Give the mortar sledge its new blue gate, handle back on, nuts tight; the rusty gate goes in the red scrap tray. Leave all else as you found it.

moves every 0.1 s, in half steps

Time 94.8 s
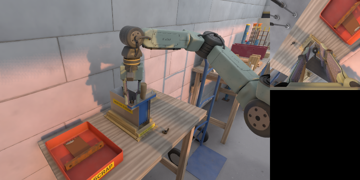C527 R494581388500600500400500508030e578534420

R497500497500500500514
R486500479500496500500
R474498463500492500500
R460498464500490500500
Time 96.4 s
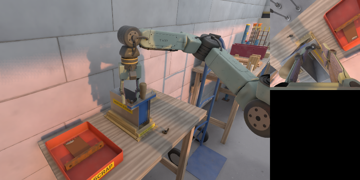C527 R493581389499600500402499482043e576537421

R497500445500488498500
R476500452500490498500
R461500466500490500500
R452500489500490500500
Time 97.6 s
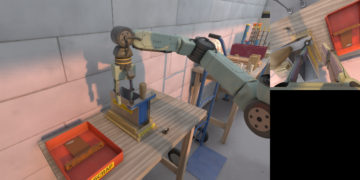C527 R487582391500600500409500460043e571539421

R544500471500488500500
R530500454500490500500
R512500448500490498500
R490500449500490498500
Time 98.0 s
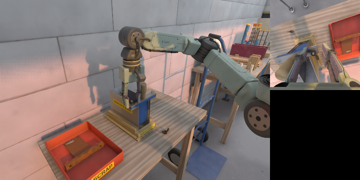C527 R494582383500600501412500452044e574539421

R471502458498490499500
R457502476498490500500
R453500495500488500500
R457500519500488500500
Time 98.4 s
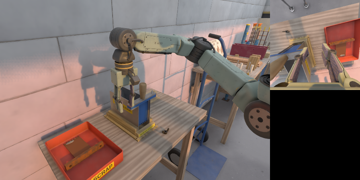C527 R487582378501600500416500446044e565539418

R468500537500490500500
R485502549500490502500
R504502549500490502500
R526500539500490502500
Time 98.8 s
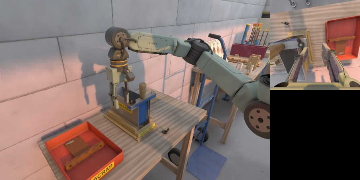C527 R483582386500600500420500439043e565541419

R542500527500490500500
R551500506500488500500
R550500484500488500500
R537500464500488500500
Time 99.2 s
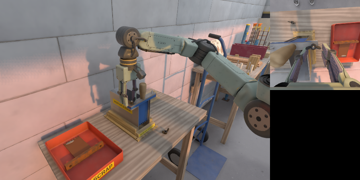C527 R492582388499600500426500433043e573542422

R522502455500490498500
R508500467
hold
hold
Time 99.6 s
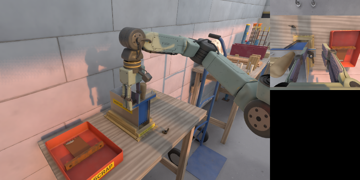C527 R495582382500600500429500430044e573541422

R500500500
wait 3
R500502498
hold
hold
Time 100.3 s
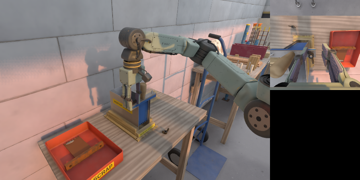C527 R495582382500600500429500430044e573541422

hold
R489500482500508500500
R475500467500518500500
R460500471500522500500
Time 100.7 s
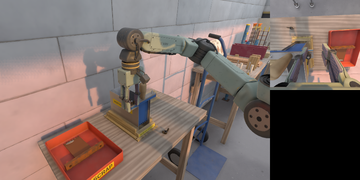C527 R493582379500600500425500434044e570540421

R450500490500522500500
R448500515500522502500
R455500536500522502500
R477500549500522502500
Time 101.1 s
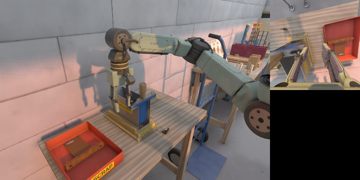C527 R483582380501600500415500447044e563539418

R496496552500520502494
R512476534500512500500
R526454514
R550462502
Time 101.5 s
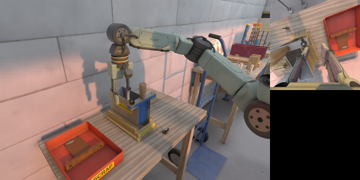C527 R484578388500600500410500456038e567537418

R568486500
R549506500500500500500
R518514500
R501528498
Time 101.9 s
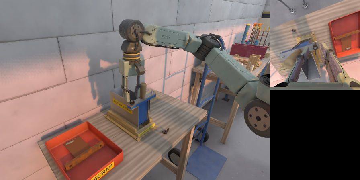C527 R494577388500600500410500456038e575537421

R500538500500508498470
R500530500500544500500
R500512500500582500500e512470491
R500500498500602500500e512466489
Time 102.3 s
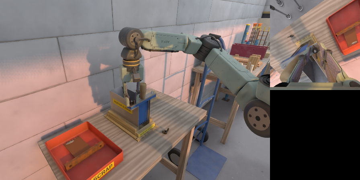C527 R494583388500600500401500484024e576536421

R502500500500606500500e503490497
R501500498500610500500
R500500498500610500500e498502500
R500500498500612500500e500500500
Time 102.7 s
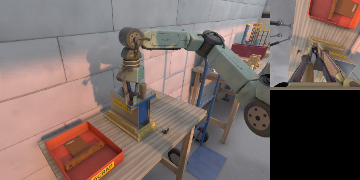C527 R494583387500600500419500558015e577534420

R500500498500608500500e499510504
R500500498500608500500e502498500
R500500498500604500500e502498500
R500500498500586500500e499506502
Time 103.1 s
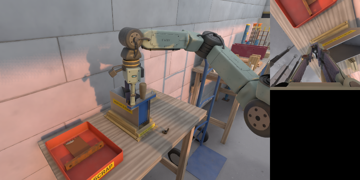C527 R494583387500600500481500598015e577534420

R500500498500572500500
R500500498500562500500
R500500498500558500500e501496498
R500500498500540500500
